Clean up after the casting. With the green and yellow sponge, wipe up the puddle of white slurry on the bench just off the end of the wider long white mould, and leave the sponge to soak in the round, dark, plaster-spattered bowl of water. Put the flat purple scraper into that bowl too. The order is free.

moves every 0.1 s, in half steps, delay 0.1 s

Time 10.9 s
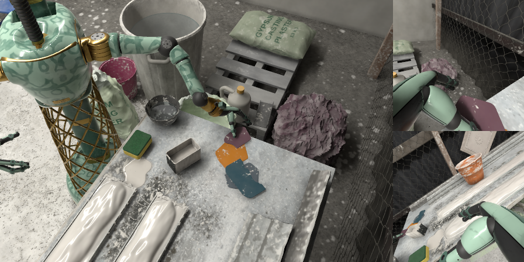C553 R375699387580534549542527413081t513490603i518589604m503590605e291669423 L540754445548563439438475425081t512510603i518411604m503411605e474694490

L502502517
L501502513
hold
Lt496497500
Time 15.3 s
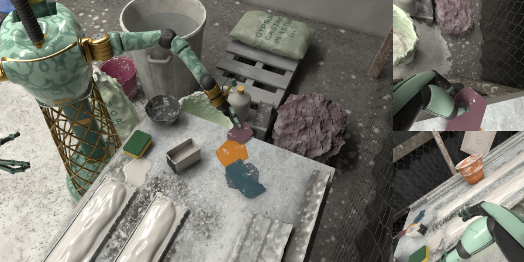C553 R376699387580535549542527413081t513490603i518589604m503590605e291669423 L538751445550527418479412458000t513468604i516456605m504458603e472695502

L471448486
L453458479t502485494i501510496m500504498
L442472470
L450482473
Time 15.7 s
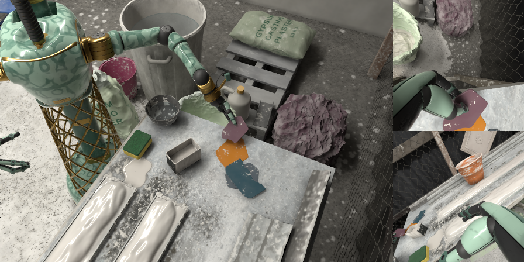C553 R375699387580534549542527413081t513490603i518589604m503590605e290669423 L531742442550527418479412458000t511468604i517458605m503457604e470696508

L464490482
L479496492
hold
hold
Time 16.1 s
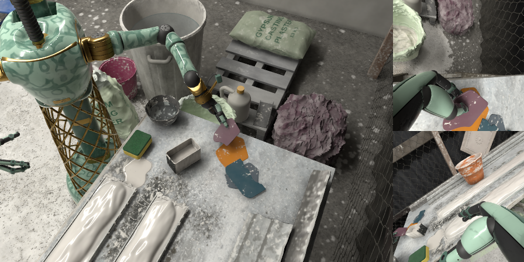C553 R375699387580535549542527413081t513490603i518589604m503590605e290669423 L524740438550527418479412458000t511468604i518458605m503457604e470696509

Lt504485494i499508497m501505497
L499498501
R497494503 L499492501e503488497
R497486503e503486497 L497484500e503478494
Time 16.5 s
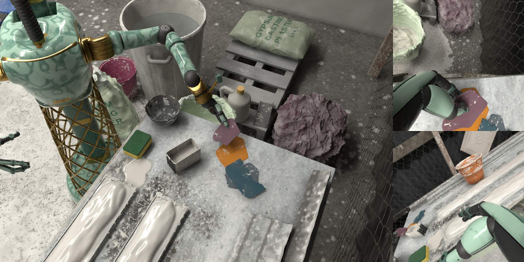C553 R375699387580535549542527413081t513490603i518589604m503590605e290669423 L525739438550527418479412458000t512468604i517458605m504457603e470696509

R497476503e503476497 L496474501e503470494
R496464501e503466497 L496464501e502466496
R496456501e503458497 L499454501e500462497
R499448501e504452499 L499446501e500456497
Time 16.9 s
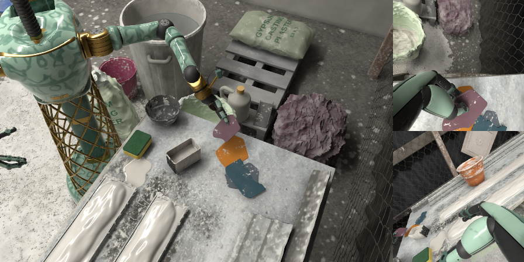C553 R375693387580535549542527413081t513490603i518589604m503590605e290664423 L524733438550527418479412458000t512468604i517458605m504457603e470690509

R499450501e504454499 L497450503e500456497
R497458503e503458497 L497456503e502458496
R497460503e503460497 L497458500e502458496
R496462501e503462497 L497462500m500506497e503460494
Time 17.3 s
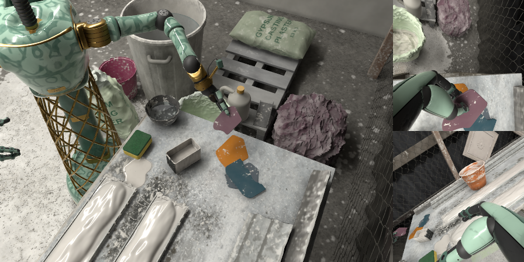C553 R375682387580535549542527413081t513490603i518589604m503590605e291654423 L524722438550527418479412458000t512468604i517458605m504457603e470681510

R496464501e502464496 L497464500e502462496
R497460503e503460497 L499456501e502458496
R497458503e503460497 L497456503e502458496
R497462503e504460496 L497462503e502460496
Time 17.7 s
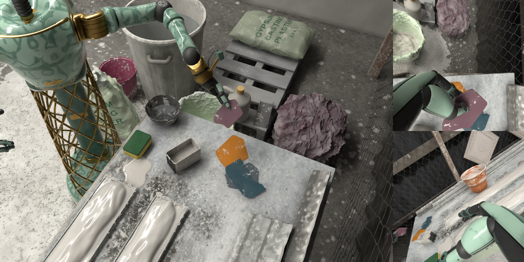C553 R375673387580535549542527413081t513490603i518589604m503590605e290645423 L525714438550527418479412458000t512469604i517458605m504458603e470672510

R497462503e504460496 L499458501e502458496
R497462503e504462496 L496460501e502458496
R496460501e503462497 L496460501e502462496
R496464501e504462496 L497462503e502462496
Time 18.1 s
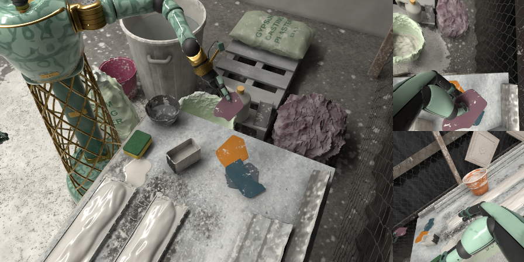C553 R375666387580535549542527413081t513490603i518589604m503590605e290637423 L524706438550527418479412458000t512469604i517458605m504458603e470664510

R497464503e504462496 L499462501e502460496
R497464503e503464494 L497462500e503462494
R497460503e502460496 L496458501e502460496
R497456503e504456496 L497456503e502454496
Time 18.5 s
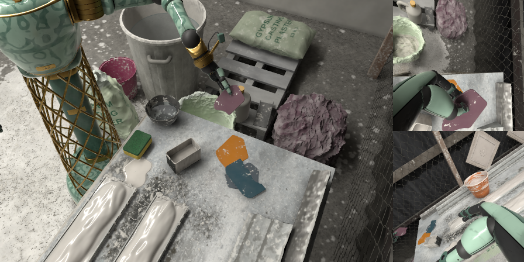C553 R375657387580535549542527413081t513490603i518589604m503590605e290628423 L524697438550527418479412458000t512469604i517458605m504458603e470655510

R497456503e504456496 L497456503e502454496
R496462501e503460494 L496460501e503456494
R496472501e503466494 L496470501e503456492
R497482503e503478494 L497482500t504485495i500508497m500506496e503470492
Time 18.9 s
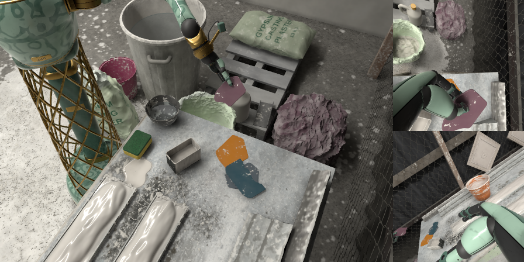C553 R375648387580535549542527413081t513490603i518589604m503590605e290619423 L524688438550527418479412458000t512469604i517458605m504458603e470646510

Re504490496 L499492501
hold
hold
R496498501
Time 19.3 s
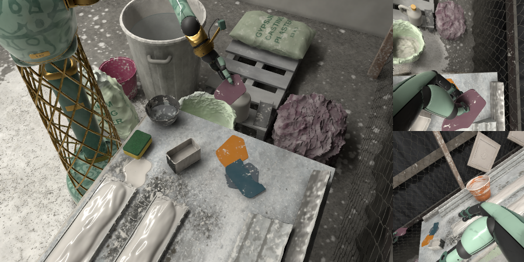C553 R376647387580534549542527413081t513490603i518589604m503590605e290616423 L525687438550527418479412458000t513469605i518458605m503458603e470642509

hold
L493498501500500497500
L480506505506504495500
L466516510513510493500
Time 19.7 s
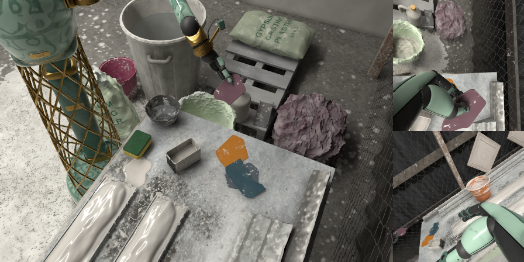C553 R375646387580535549542527413081t513490603i518589604m503590605e290616423 L524687438550527418478412458000t513469605i518458605m503458603e470642509

L449526515519514491500
L434532518524516488500
L427536519526518487500
L426538520527520485500
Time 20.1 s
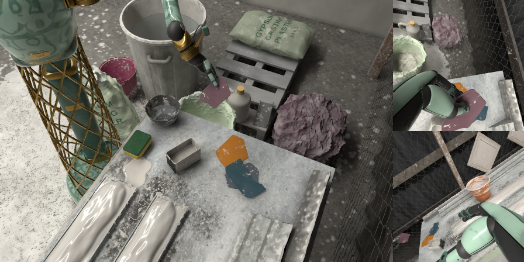C553 R375646387580535549542527413081t513490603i518589604m503590605e290616423 L512694441544536418466422448000t513469605i518458605m503458602e468643513

L426540523526520484500
L424542527526520484500
L424542533526520487500
L425542537526520487500
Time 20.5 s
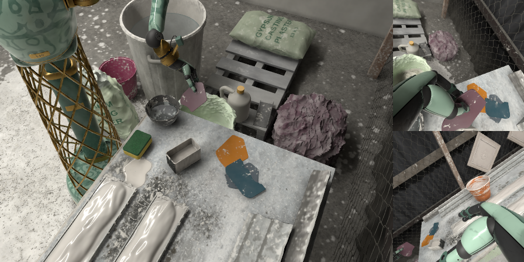C553 R375646387580535549542527413081t513490603i518589604m503590605e291616423 L496703447537548420449439440000t513469605i518458605m503458602e468643515

L427542542527520485500
L429540544526520484500
L433538546525520485500
L441534545523520489500
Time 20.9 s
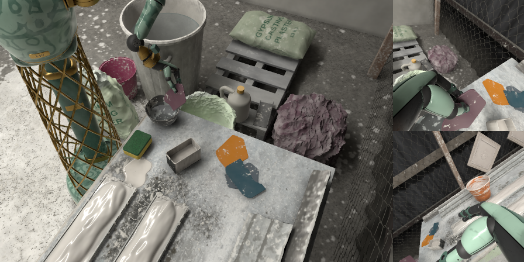C553 R375646387580535549542527413081t513490603i518589604m503590605e291616423 L480713456531559425434457439000t513469605i518458605m503458602e470643510

L454526535517516492500
L468518524511510495500
L484508512507504496500
L494502505
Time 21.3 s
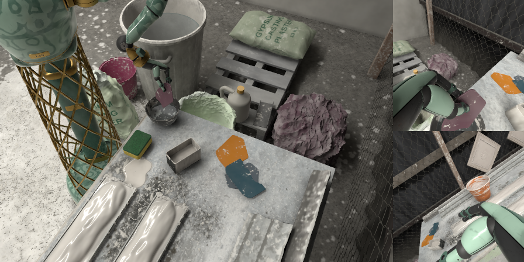C553 R375646387580535549542527413081t513490603i518589604m503590605e291616423 L471718463527565429425468442000t513469605i518458605m503458602e473646499

L497500503501500501500
hold
hold
hold
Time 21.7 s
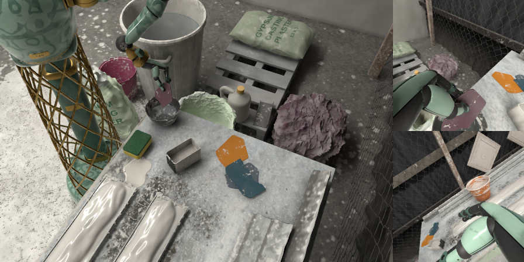C553 R375646387580535549542527413081t513490603i518589604m503590605e291616423 L471718463527566430425469441000t513469605i518458605m503458602e473646498

hold
L501500501
L501502501
hold
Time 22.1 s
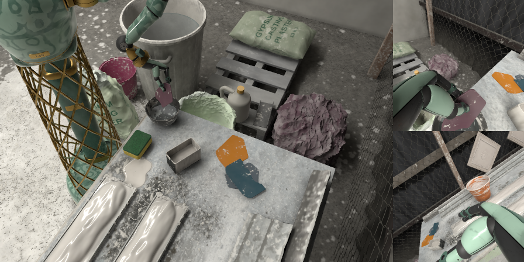C553 R375646387580534549542527413081t513490603i518589604m503590605e291616423 L472718463527566430425469441000t513469605i518458605m503458602e473646498

L499500501
hold
hold
L496514498
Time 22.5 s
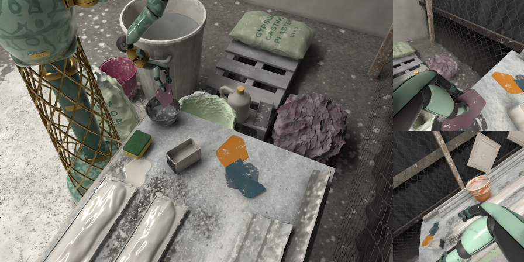C553 R375646387580535549542527413081t513490603i518589604m503590605e291616423 L472718463527566430425469441000t513469605i518458605m503458602e473646498

L493530496
L493540493
L492544491
L492542494
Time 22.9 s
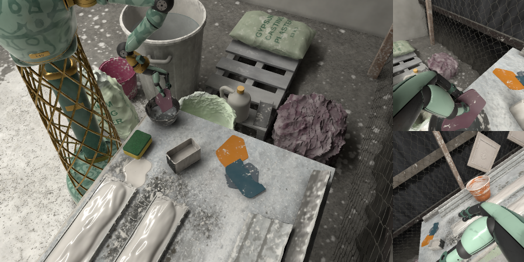C553 R375646387580535549542527413081t513490603i518589604m503590605e291616423 L471725462527566430425469442000t513469605i518458605m503458602e473650489

L493536498
L494526500
L494520500
L496512501
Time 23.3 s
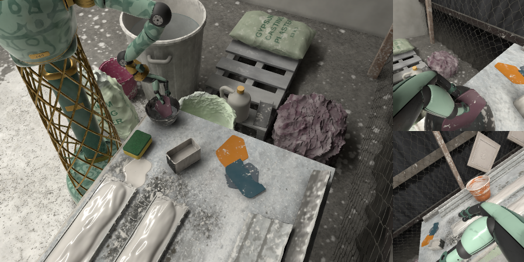C553 R375646387580534549542527413081t513490603i518589604m503590605e290616423 L470732461527566430425469441000t513469605i518458605m503458602e471656481

hold
hold
hold
Lt502492497i499504498m500503498
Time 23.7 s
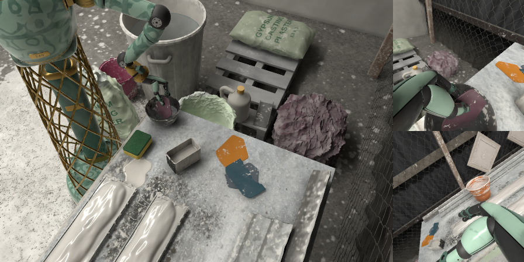C553 R375646387580534549542527413081t513490603i518589604m503590605e290616423 L469734461527566430425469441000t513469605i518458605m503458602e470657480

Lt499500500i500501500m500501500
Lt500501500i500498500m500498500
Lt500502500i500497500m500497500
Lt501503500i500496500m500496500
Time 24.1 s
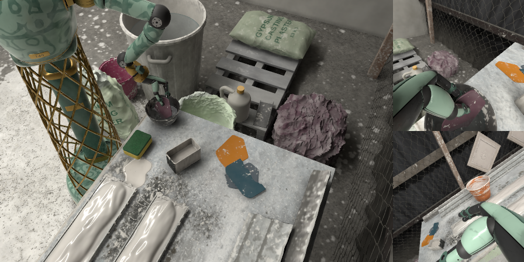C553 R375646387580534549542527413081t513490603i518589604m503590605e290616423 L469733461527566430425469441002t512471605i518457606m503457603e470657480

Lt501507500i500488500m500491501
Lt500514500i500482500m500483502
Lt500520500i500476500m500476502
Lt500525500i500474500m500474502
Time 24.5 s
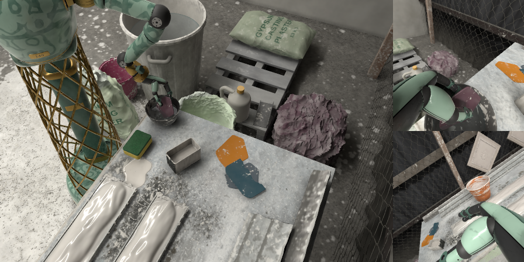C553 R375646387580534549542527413081t513490603i518589604m503590605e290616423 L469733461527566430425469441026t513481605i518442606m503444604e470657480

Lt500526498i500477500m500473501
Li500484499m500480500
Li500490498m500485499
Lm500489498
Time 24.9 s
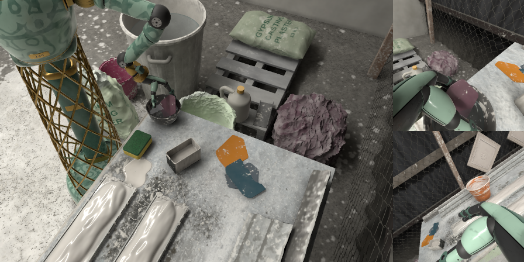C553 R375646386580534549542527413081t513490603i518589604m503590605e290616423 L469733460527566430425469441081t513508604i518414605m503415606e470657480

Lm500492498
hold
Lm500496499
hold
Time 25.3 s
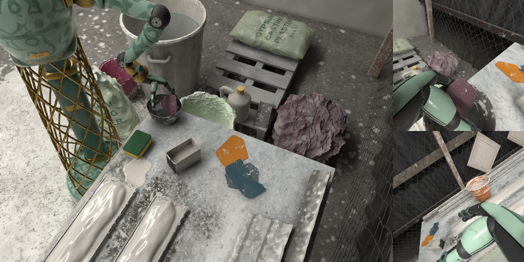C553 R375646387580534549542527413081t513490603i518589604m503590605e290616423 L469733460527566430425469441081t513510603i518411604m504408605e470657480

Lm500498499
hold
Lm500499500
hold
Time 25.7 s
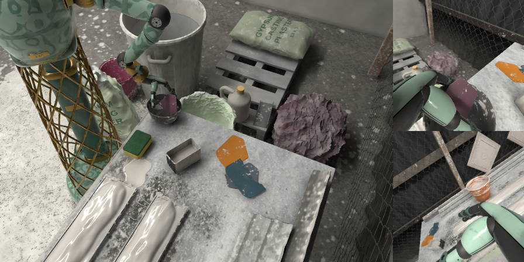C553 R375646387580534549542527413081t513490603i518589604m503590605e290616423 L469733460527566430425469441081t513510603i518411604m504409605e470657480

Lm500499500
hold
Lm499500500
hold
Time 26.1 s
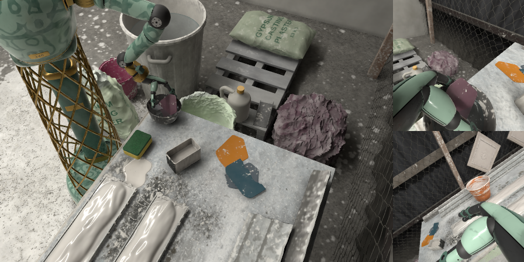C553 R375646387580534549542527413081t513490603i518589604m503590605e290616423 L469733461527566430425469441081t513510603i518411604m504409605e470657480

hold
hold
hold
hold
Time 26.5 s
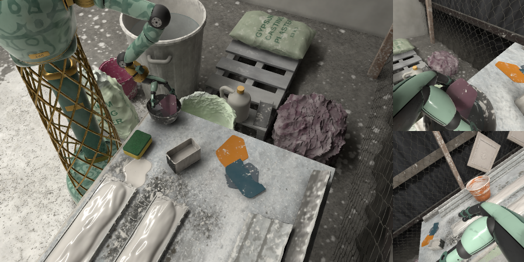C553 R375646387580534549542527413081t513490603i518589604m503590605e290616423 L469733461527566430425469441081t513510603i518411604m504410605e470657480

hold
hold
hold
Lm499500500
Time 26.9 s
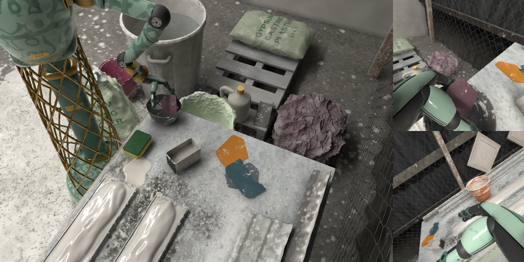C553 R375646387580534549542527413081t513490603i518589604m503590605e290616423 L469733461527566430425469441081t513510603i518411604m503410605e470657480

hold
hold
Lm500499500
hold
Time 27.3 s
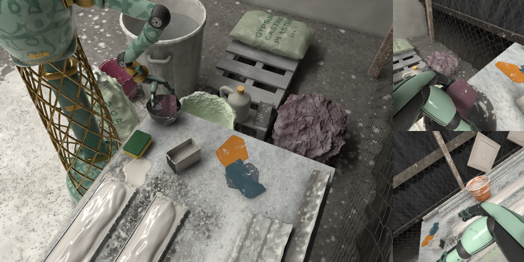C553 R375646387580534549542527413081t513490603i518589604m503590605e290616423 L469733461527566430425469441081t513510603i518411604m503411605e470657480

hold
hold
hold
Lm499498499
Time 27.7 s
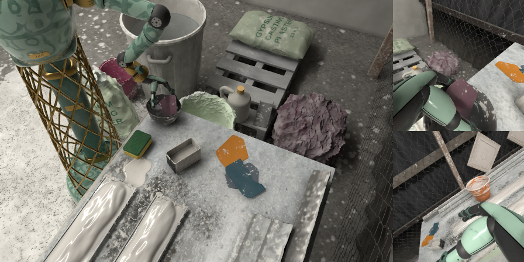C553 R375646387580534549542527413081t513490603i518589604m503590605e290616423 L469733461527566430425469441081t513510603i518411604m504411606e470657480

hold
hold
hold
Lm500497499
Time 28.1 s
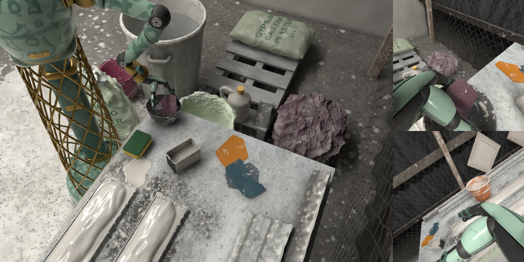C553 R375646387580534549542527413081t513490603i518589604m503590605e290616423 L469733460527566430425469441081t513510603i518411604m503411605e470657480

hold
hold
Lm500497500
hold
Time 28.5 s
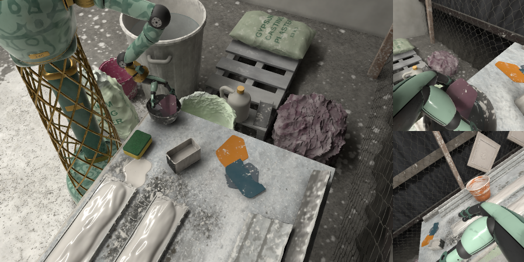C553 R375646387580534549542527413081t513490603i518589604m503590605e290616423 L469733460527566430425469441081t513510603i518411604m503410605e470657480

hold
hold
hold
L501490499
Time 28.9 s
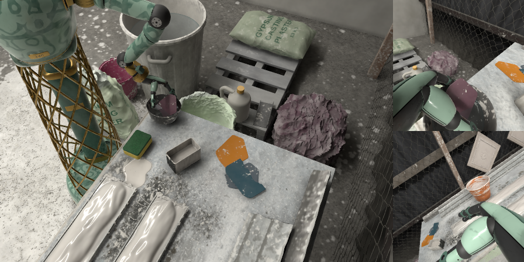C553 R375646387580534549542527413081t513490603i518589604m503590605e290616423 L469733460527566430425469441081t513510603i518411604m503410605e470657480

L504472496499504499500m500499500
L499464490502512496500
L488466481504522493500
L478472471503530492500m500501500e503490500
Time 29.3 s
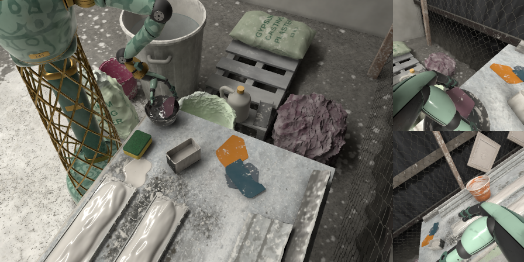C553 R375646387580534549542527413081t513490603i518589604m503590605e290616423 L469728458524567429421471446081t513510603i518411604m503409605e472654482

L474478467505534490500
L473488465505536490500
L473500462505536490500
L474510464505536490500
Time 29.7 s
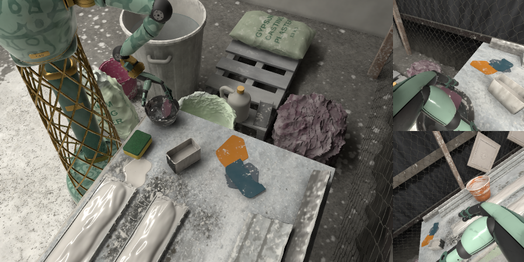C553 R375646387580534549542527413081t513490603i518589604m503590605e291616423 L463724451510568427408479467081t513510603i518411604m503410605e472652481

L477516464505536490500
L477520464506536489500
L476522462506536489500
L476522462506536492500
